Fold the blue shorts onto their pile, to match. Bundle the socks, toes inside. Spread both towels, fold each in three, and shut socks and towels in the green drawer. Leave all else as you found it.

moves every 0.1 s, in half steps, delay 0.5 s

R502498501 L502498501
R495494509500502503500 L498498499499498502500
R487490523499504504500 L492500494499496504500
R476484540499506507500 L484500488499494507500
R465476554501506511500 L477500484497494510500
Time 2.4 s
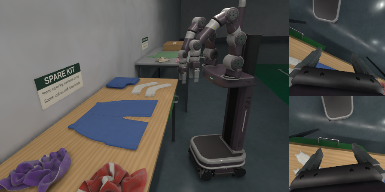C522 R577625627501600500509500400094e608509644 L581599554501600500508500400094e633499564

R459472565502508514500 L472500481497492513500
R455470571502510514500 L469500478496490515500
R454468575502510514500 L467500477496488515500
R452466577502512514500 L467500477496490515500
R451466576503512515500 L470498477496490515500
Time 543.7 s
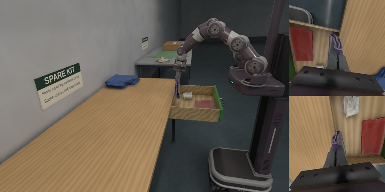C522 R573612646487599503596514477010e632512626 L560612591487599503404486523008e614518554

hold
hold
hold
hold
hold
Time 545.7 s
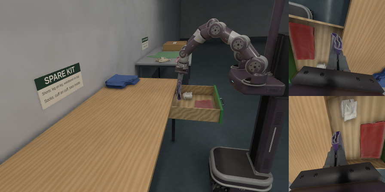C522 R578619649485599504596515476010e632513629 L565619594488599508404486523008e615519555

R501538498500500503500 L501536498502500501500
R498536499 L498536499
R494536501 L493536499502500501500
R489536501502500501500 L489536501502500501500
R486536502 L486536502503500502500
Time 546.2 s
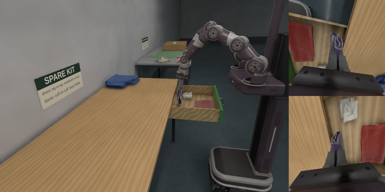C522 R579629649485599506596516477010e628519631 L565630594487599510404485523008e612525558

R486534502500500503500 L486534502
R486534502502500504500 L486534502
R489534501 L489536501500500503500
R494536501502500504500 L493536499502500504500
R500536500 L498534499
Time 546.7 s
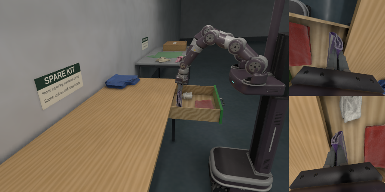C522 R577640650484599506596517477010e623528633 L563640595486598511404484523008e608533560

R506534499502500504500 L505534497503500502500
R514530495 L515534494503500502500
R522530492500500503500 L522530494502500504500
R526528493502500504500 L526528493502500504500
R528526494503502505500 L527526491505500504500
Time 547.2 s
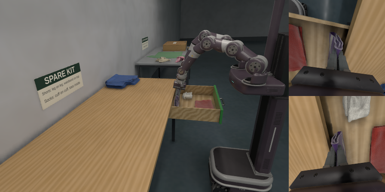C522 R574651651481598507595520477010e619536634 L560650596485598512404482523008e605541562

R529526492503502505500 L527526491506500505500
R527526491502500507500 L527524491506500505500
R529524492502500507500 L529524492505500504500
R529524492502500507500 L529526492505500504500
R529524492504500508500 L529526492505500507500
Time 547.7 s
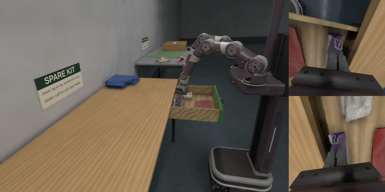C522 R578659649478597508595523477009e618541635 L565660595482597514405479523008e605545563

R529526492504500508500 L529524492507500508500
R529524492504500508500 L529524492508500506500
R527524491504500508500 L529526492508500506500
R527526491504500508500 L527526491508500506500
R529526492504500508500 L527524491508500506500
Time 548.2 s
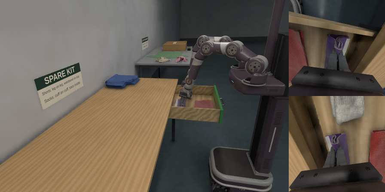C522 R586667648473596510593529477009e618545636 L572667593478596518406474522008e606548564

R526522493505500509500 L527522491508500506500
R525520494505500509500 L525520491507500508500
R519514495504500508500 L518514494505500507500
R514510495503500505500 L515510494505500504500
R510504497
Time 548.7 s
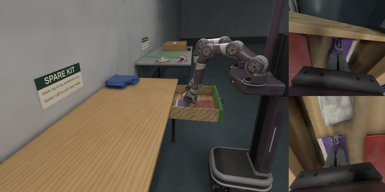C522 R593674646465593513590537478009e617553637 L579674591472593524408467520008e608554566

R504500498 L504502498
hold
hold
hold
hold
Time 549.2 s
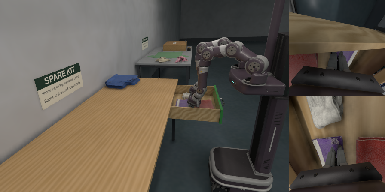C522 R598679645460590516588543480009e617558637 L584679590468590529409462519008e609558567

R504498498 L504496495
R508496496498500499500 L507496495
R510496497 L509498495500498497500
R510496497500500497500 L511498496498498496500
R510498497500500497500 L508496496
R508496496500500497500 L507496495498500499500
R507496498e493498502 L505498497e501498498
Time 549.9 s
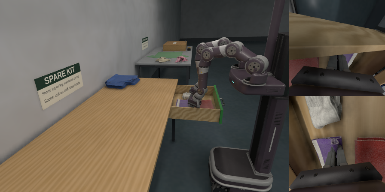C522 R598679644460590516588543480009e617558637 L585679589468590529409462519008e609558567

Re494500501 Le498500499
L501498498
R501500498
hold
R504498498500500500510 L502498497500500500510
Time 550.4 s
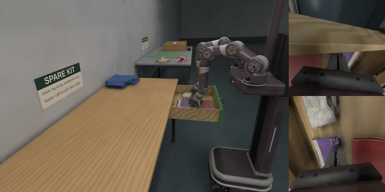C522 R600678644462591515589541479009e617557637 L587679589470591528408464519008e610557567

R507496498498500496507 L508496496500502497508
R511494496498502493527 L514494495496502492524
R518492494497500488500 L518490494493500489500
R523490493494500485536 L522488494491500488509
R526488493494500485500 L525488494490500487500
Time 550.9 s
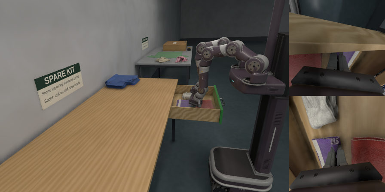C522 R601679644462591515589540479009e617557637 L587679589470591527408464519012e610557567

R525486491494500485504 L526486493489500489504
R523484493495500486500 L523484493490500490500
R523482493495500486500 L523484493490500490500
R521480493494500488500 L523482493492500491500
R518480494496500489500 L519480495492500491500
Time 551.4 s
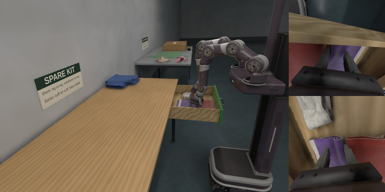C522 R606677643472595511593530477045e618553638 L592677587479595521406474521045e611553568

R514476495497500490500 L512476497493502492500
R508474496498500493500 L507474498495502493500
R504472498497500495500 L505474497497500495500
R504474498498500493500 L504474498497498495500
R504472498498500493500 L504472501495500496500
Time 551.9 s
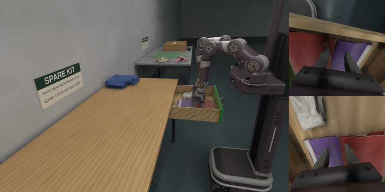C522 R611672641483598507595518476049e619547638 L598672586488598513404485523049e614547569

R505474497498500493500 L504474498494500495500
R504472498498500493500 L504474495494500495500
R504472498497500495500 L505474497497500495500
R501472498498500496500 L504474498498500496500
R501474498498500496500 L504472498498500496500
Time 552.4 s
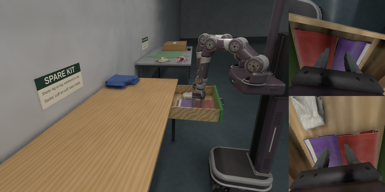C522 R612665641490599504596511476049e621539637 L599665586492599508403490524049e615540569

R501472498498500496500 L501472498497500498500
R501472498 L501472498497500498500
R501472498500500497500 L501472498
R501474498498500496500 L501474498497500498500
R500472497498500496500 L501474498
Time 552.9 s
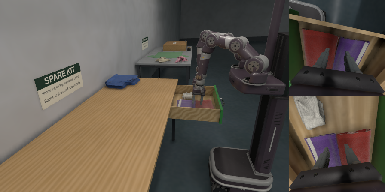C522 R613658641495600502597506476049e624532636 L600658585496600505403495524049e616534567

R501474498 L501474498497500498500
R501474498500500497500 L501474498
R501478498500500497500 L501478498498500499500
R501482498 L502482497500500497500
R501486498498500499500 L501488498
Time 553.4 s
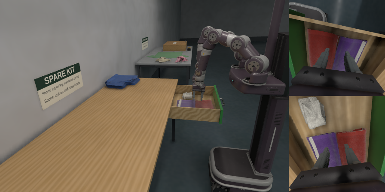C522 R613651641498600501597502475049e626526635 L599651585498600502403498524049e618529566

L498494499498500499500
hold
L501498498
hold
B499500500
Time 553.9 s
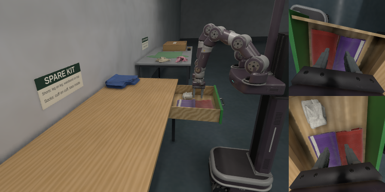C522 R613646641500600500597500476049e629522634 L600646585500600501403500524049e619525564

B493500500
B484500500
B474499500
B465499500
B457499500
R501498498 B450499499
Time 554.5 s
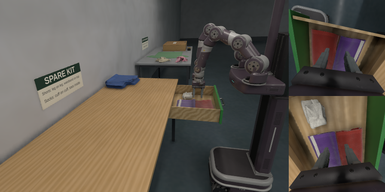C522 R613646641500600500597500475049e630521634 L600646585501600500403501524049e620525564

B444498499
B439498500
B435498500
B432498500
B431498499
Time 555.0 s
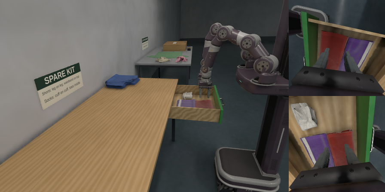C522 R631646637500600500597500475049e649521629 L617646581500600500403500524049e640525560

B431498499
B432498500
B435498500
B439498500
B444498499
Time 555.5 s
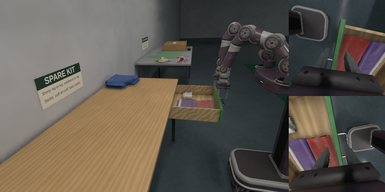C522 R664646629500600500597500475049e684521622 L651646574500600500403500524049e674525552

B450499499
B457499500
B465499500
B474499500
B484500500
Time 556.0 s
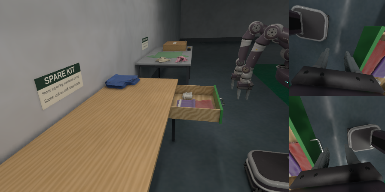C522 R699646622500600500597500475049e717522615 L685646567500600500403500524049e707525545

B493500500
hold
hold
hold
hold
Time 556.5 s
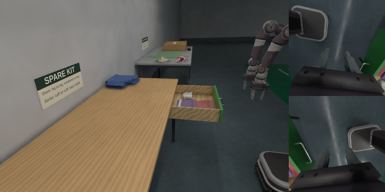C522 R718646618499600500597500475049e734522611 L705646563500600500403500525049e724525541

hold
hold
hold
R488504493
R473510489500500503500
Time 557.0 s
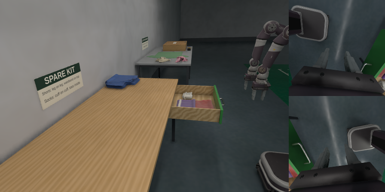C522 R719646618500600500597500475049e734522611 L705646563501600500403501525049e724525541

R457518484
R446524481502500504497
R437526476502498504500
R434528477502498507500
R438526482503500512500
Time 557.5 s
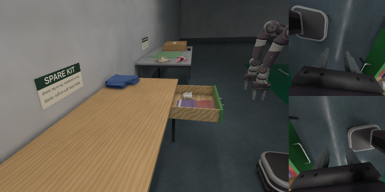C522 R717647617500600500597500475049e733523610 L705646563500600500403500525049e724525541

R447524486504500518500
R458520495506500522500
R468518503508500529500
R471516505508500532500
R475514503507500533500
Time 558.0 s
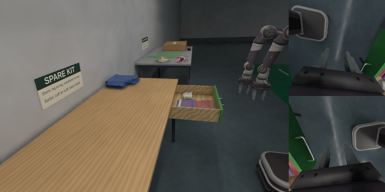C522 R701654612496600501597505476046e725532605 L705646563500600500403500525049e724525541

R473514505508500535500
R473514505510500533500
R476512504508500532500
R482512504508500532500
R485510503510500533500
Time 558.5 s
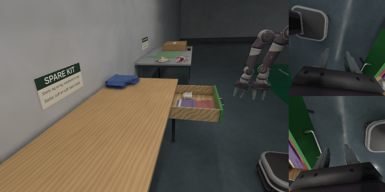C522 R691660612473596507593528477046e722539604 L705646563500600500403500525049e724525541

R486510502510500533500
R489510501508500532500
R489510501508500532500e528560494 Le499502502
R490508503507500533500
R492506501507500533500
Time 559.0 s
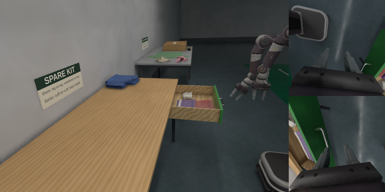C522 R684665613446583513581555480046e720549604 L705646563500600500403500525049e724525541

R492508501508500532500
R492510501509500530500
R492508501510500533500
R493508499510500533500
R493506499508500532500
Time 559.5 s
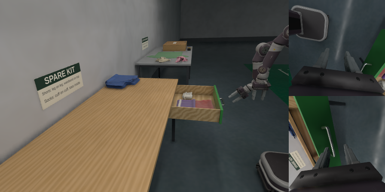C522 R680668614424563518561578484046e724565603 L705646563500600500403500525049e724525541

R492504501507500531500
R493504502508500529500
R494504501507500526500
R496502499506500522500
R498502499505500517500
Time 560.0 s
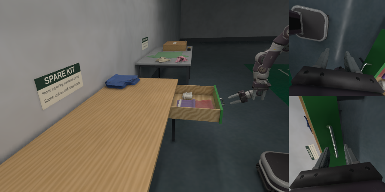C522 R677671615410537522536593491046e726583603 L705646563500600500403500525049e724525541

R500500500503500510500
R501498498
hold
hold
R494500501500500500497
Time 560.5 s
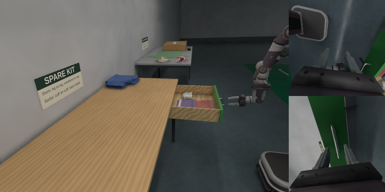C522 R674672615404513524512599497046e730597602 L705646563500600500403500525049e724525541

R488500503
R481500505
R475500506501500498497
R471502508
R469502507
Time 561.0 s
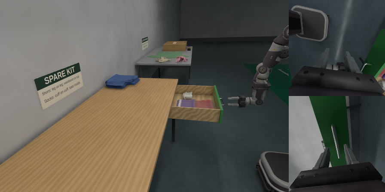C522 R674672615403510524510599497043e730599602 L705646563500600500403500525049e724525541

R469500507
R472500506
R479500504
R485498503
hold
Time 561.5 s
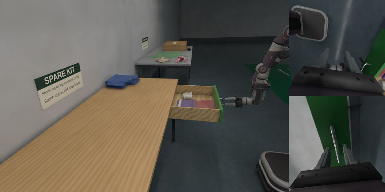C522 R667673617403511524510599498040e729599602 L705646563500600500403500525049e724525541

hold
R501498498
hold
R501498498500500500460
hold
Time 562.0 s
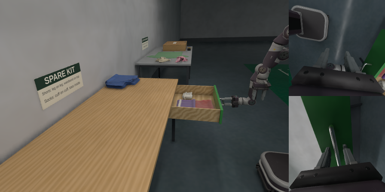C522 R661674619403510524510599498040e728600602 L705646563500600500403500525049e724525541

hold
hold
hold
hold
hold
B501500500
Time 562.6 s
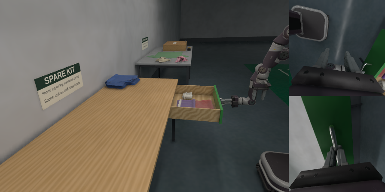C522 R661674619403510524510599498011e728600602 L705646563500600500403500525049e724525541

B503500500
B505500500
B506500500
B507500500
B508500500
B509500500
B510500500
B510500501
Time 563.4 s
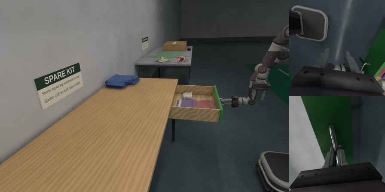C522 R661674619403510524510599498011e727600603 L704646563500600500403500525049e722525542

B510500501
B510500500
B511500500
B510500500
B509500500
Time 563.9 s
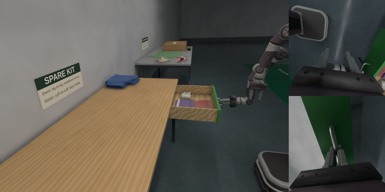C522 R656674620403510524510599498011e722600604 L699646564500600500403500525049e718525543

B509501500
B508501500
B507500500
B505500500
B504500500
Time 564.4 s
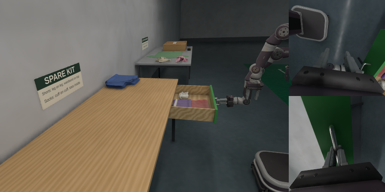C522 R651674621403511524510599498011e717600605 L693646565500600500403500525049e713525544

hold
B501500500
B501500500
B502500500
B504500500
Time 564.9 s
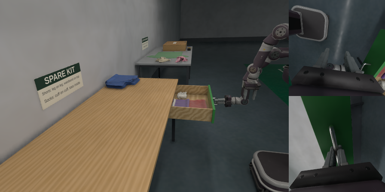C522 R648674622403511524510599498011e714600606 L690646566500600500403500525049e709525545

B505500500
B506500500
B507500500
B508500500
B509500501
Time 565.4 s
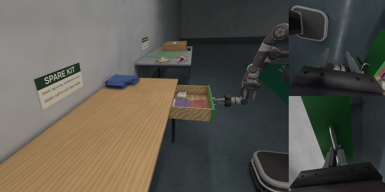C522 R647674622403511524510599498011e713600606 L689646566500600500403500525049e708525545

B510500501
B511500500
B511500500
B510500500
B510500500
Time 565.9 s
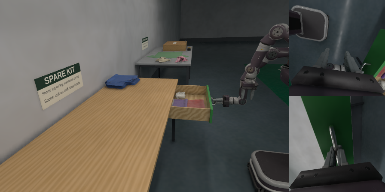C522 R643674623403511524510599498011e709600607 L685646567500600500403500525049e704525546

B510500500
B509500500
B508500500
B507500500
B506500500
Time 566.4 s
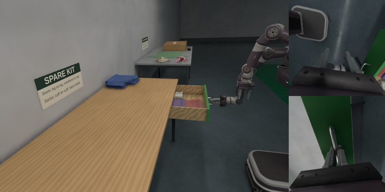C522 R637674625403511524510599498011e703600608 L680646569500600500403500524049e699525548

B505500500
B504500500
hold
hold
B501501500
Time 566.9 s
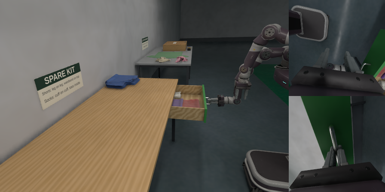C522 R633674626403511524510599498011e699600609 L676646570500600500403500525049e695525549

B503501500
B504500500
B505500500
B506500500
B507500500
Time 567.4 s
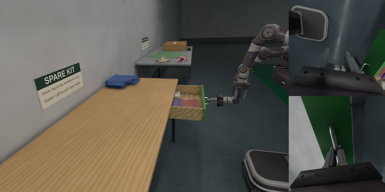C522 R632674626403511524510599498011e698600610 L675646570500600500403500525049e694525549

B508500501
B509500501
B510500500
B510500500
B510500500
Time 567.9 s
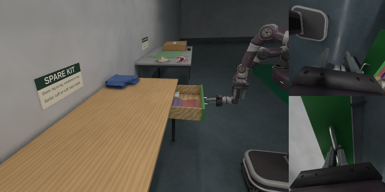C522 R630674627404511524510599498011e695600610 L672646571500600500403500525049e691525549

B510500500
B511500500
B511500500
B510500500
B509500500
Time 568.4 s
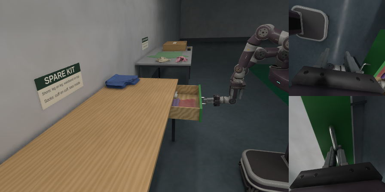C522 R624674628404511524510599498011e690600612 L667646572500600500403500524049e686525551

B508500500
B507500500
B506500500
B506500500
B504500500
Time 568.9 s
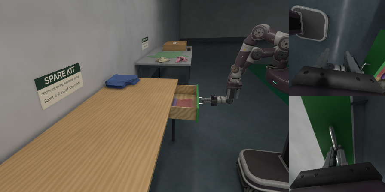C522 R619674630404511524510599498011e685600613 L661646573500600500403500524049e680525552

B503500500
hold
hold
B501501500
B503501500
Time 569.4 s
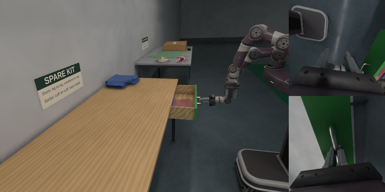C522 R616674630404511524510599498011e682600614 L658646574500600500403500524049e677525553

R488500496 B505500501
B506500501
B507500500
B507500500
B508500500
